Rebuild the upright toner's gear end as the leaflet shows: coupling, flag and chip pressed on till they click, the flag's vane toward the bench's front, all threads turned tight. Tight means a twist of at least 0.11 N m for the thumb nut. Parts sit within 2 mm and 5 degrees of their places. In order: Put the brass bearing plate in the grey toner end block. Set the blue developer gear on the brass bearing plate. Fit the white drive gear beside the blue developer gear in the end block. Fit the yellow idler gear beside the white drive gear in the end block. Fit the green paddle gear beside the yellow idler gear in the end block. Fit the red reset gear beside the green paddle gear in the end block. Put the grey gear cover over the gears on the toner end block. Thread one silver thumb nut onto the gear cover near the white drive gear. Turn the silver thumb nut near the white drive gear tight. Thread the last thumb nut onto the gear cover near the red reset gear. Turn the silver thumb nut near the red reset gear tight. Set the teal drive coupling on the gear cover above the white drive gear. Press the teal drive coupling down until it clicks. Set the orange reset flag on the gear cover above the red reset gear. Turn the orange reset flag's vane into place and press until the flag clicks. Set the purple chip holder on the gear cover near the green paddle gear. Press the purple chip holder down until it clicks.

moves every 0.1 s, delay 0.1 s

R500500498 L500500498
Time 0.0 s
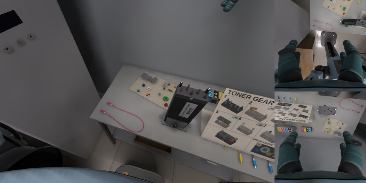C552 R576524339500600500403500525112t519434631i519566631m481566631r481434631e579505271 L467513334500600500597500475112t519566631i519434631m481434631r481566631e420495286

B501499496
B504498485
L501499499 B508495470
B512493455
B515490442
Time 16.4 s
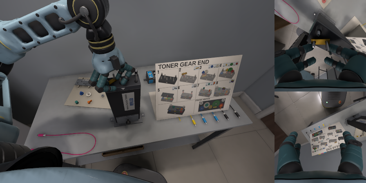C552 R581524292500600500403500525112t519434631i519566631m481566631r481434631e611504231 L484574314511599488574500567028t519522609i519478609m481482607r481518608e407543308

L499504499
hold
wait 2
Lt500499500i500502499
Lt500500499i500499500
Lt500502500i500498500m500498500r500502500
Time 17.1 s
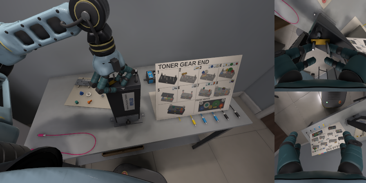C552 R581524292500600500403500525112t519434631i519566631m481566631r481434631e611504231 L484575314511599488574500567028t519522609i519478609m481482607r481518608e406543308

Lt500504501i500496501m500495500r500505500
Lt500504502i500496501m500493502r500507502
Lr500506502
Lm500496502r500504502
Lm500498502
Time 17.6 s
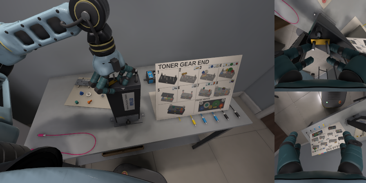C552 R581524292500600500403500525112t519434631i519566631m481566631r481434631e611504231 L484575314511599488574500567036t519526611i519474610m481475609r481525610e406543308

L500494499
L500484499m500499501r500501501
L499471500
L497460501
L486459508502501502500i500502499m500501499r500499499
L469469520504501504500t500497499i500505498m500504498r500496498e488482488
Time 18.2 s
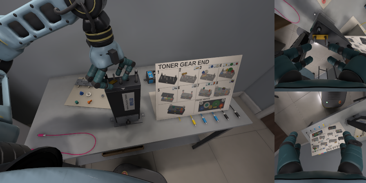C552 R581524292500600500403500525112t519434631i519566631m481566631r481434631e611504231 L484567314511599488574500567036t519526611i519474610m481474611r481526611e408540309

L452483531507501506500t500497498i500504499r500497499e477487480
L440495539508500507500m500504499r500497499e471493475
L437508541509501508500t500497499i500503500m500504500r500496500e472503476
L438523541510501510500t500498499i500502499m500502499r500498499e472511476
L443538537511501511500t500496498i500505498m500504498r500495497e476516478
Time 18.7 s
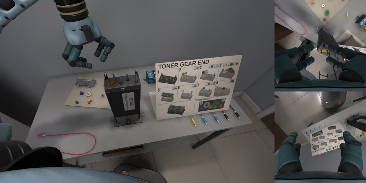C552 R581524292500600500403500525112t519434631i519566631m481566631r481434631e611504231 L465560327504600497575499567028t519523609i519478609m481479609r481522609e399536301

L449550533511501511500t500499500i500501500m500501500r500499500e476520477
L454558530511501510500t500498500i500503499m500503499r500496499e479519477
L456562528511501509500t500500501i500500501m500500501r500500501
L457563527511501509500i500499501m500499501r500501501
L457563527511501509500
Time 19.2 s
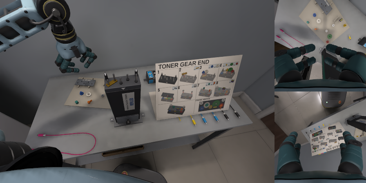C552 R581524292500600500403500525112t519434631i519566631m481566631r481434631e611504231 L443580343490599511575500566022t519520608i519482608m481482608r481518608e389544291

L457563527511501509500
L457563527511501509500
L457563527511501509500
L457563527511501508500
L460562525510501508500
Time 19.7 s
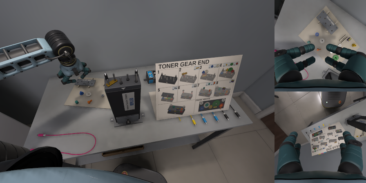C552 R581524292500600500403500525112t519434631i519566631m481566631r481434631e611504231 L425607355478594524576501565024t519520609i519481609m481480609r481520609e385550285

L465559521510502507500
L474551515508502506500
L485539508
L493525503
L498514500
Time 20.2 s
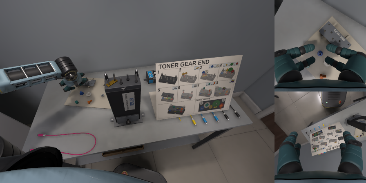C552 R581524292500600500403500525112t519434631i519566631m481566631r481434631e611504231 L411632365470589535577500564024t519520609i519481609m481480609r481520609e387555287

hold
hold
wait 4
L501499499
L502499499
hold
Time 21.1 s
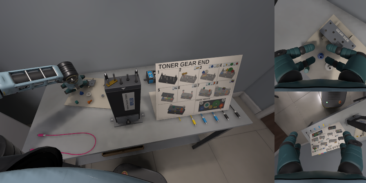C552 R581524292500600500403500525112t519434631i519566631m481566631r481434631e611504231 L410634365470588536577500564024t519520609i519481609m481480609r481520609e387555287

hold
hold
L501507499
L502514499
L502518498
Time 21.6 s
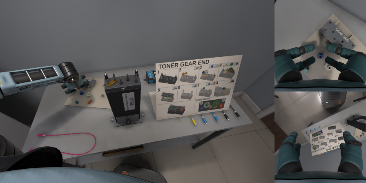C552 R581524292500600500403500525112t519434631i519566631m481566631r481434631e611504231 L411636365470588536577500564024t519520609i519481609m481480609r481520609e387556288

L502518498
L501515499
L501513499
L500508499
hold
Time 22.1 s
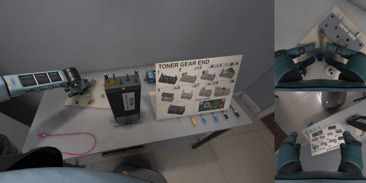C552 R581524292500600500403500525112t519434631i519566631m481566631r481434631e611504231 L411643365470588536577500564024t519520609i519481609m481480609r481520609e389558290

hold
Lt500495500i500505500m500505500r500495500
hold
Lt500495500i500505500m500505500r500495500
Lt500495500i500505500m500505500r500495500
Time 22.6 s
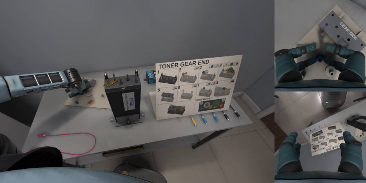C552 R581524292500600500403500525112t519434631i519566631m481566631r481434631e611504231 L411643365470588536577500564014t519515609i519485609m481485609r481515609e389558290

Lt500495500i500505500m500505500r500495500
Lt500495500i500505500m500505500r500495500
Lt500495500i500505500m500499500r500500499
Lt500495500i500505500m500499499r500501499
Lt500495500i500505500m500499499
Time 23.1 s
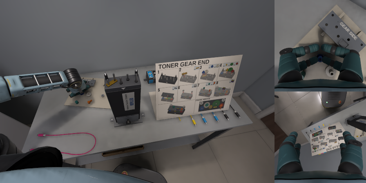C552 R581524292500600500403500525112t519434631i519566631m481566631r481434631e611504231 L411643365470588536577500564001t519508609i519491609m481487610r481513609e389558290

Lt500500499i500501499m500503499r500498499
Lt500500498i500502497m500505497r500495497
Lt500501499i500501498m500504499r500496499
Lt500499499m500504498r500496498
Lt500499500m500502499r500497499
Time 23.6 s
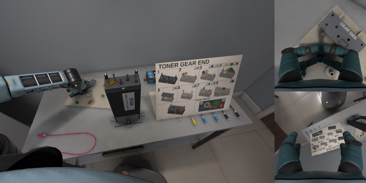C552 R581524292500600500403500525112t519434631i519566631m481566631r481434631e611504231 L411643365470588536577500564000t519507608i519493608m481488609r481512609e389558290

Li500501499m500503498r500496498
Lt500500499i500500499m500502499r500497499
L501498499t500500499
L501489499t500501500
L501478499t500499500i500503499m500505497r500495497
L504465497500504500500t500498499i500503498
L508457493500510500500
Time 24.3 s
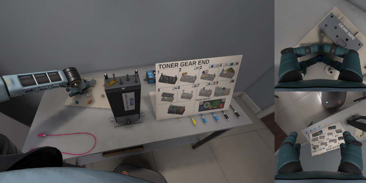C552 R581524292500600500403500525112t519434631i519566631m481566631r481434631e611504231 L412641365470588536577500564000t519507608i519493607m481488609r481512609e388557289

L518449485500523500500t500499500i500501500m500503498r500497498
L527442479500535500500t500500501i500500501m500502498r500498498
L534436473500544500500
L537434472500547500500
L538433472500549500500t500500499i500500499
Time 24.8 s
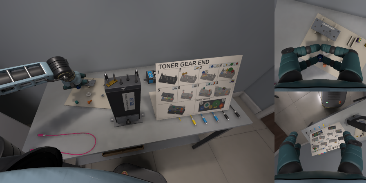C552 R581524292500600500403500525112t519434631i519566631m481566631r481434631e611504231 L420619359485588545594500533000t519507609i519493608m481488609r481512609e381551277

Re500500502 L538433473499549500500t500498498i500502497m500505497r500495497e493497472
L538433473499549500500i500503497
L538433473499549499500i500503498
L538433472499549499500t500501500i500500501m500502499r500498499
L538432473499550499500
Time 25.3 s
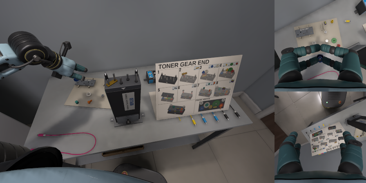C552 R581524292500600500403500525112t519434631i519566631m481566631r481434631e611504232 L438587346520588543590501457000t519507608i519494607m481488608r481512609e378549265

L540433473500551499500
L541436472500553499500t500499500i500501499m500503498r500497498
L546445469499553499500t500498499i500503498m500505497r500495497
L551456465499552500500
L558472461499550500500t500499500i500500499m500503499r500497499e523482545
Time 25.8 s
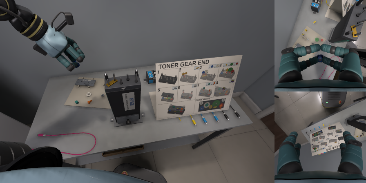C552 R581524292500600500403500525112t519434631i519566631m481566631r481434631e611504232 L454563335542588521543501410000t519507608i519494608m481488609r481512609e381546275

L562488458499548500500i500499500m500502499r500498499
L560503460499544499500
L551513465499538499500
L534519476499525499500t500499499i500503498m500505497r500495497
L518519486499513499500
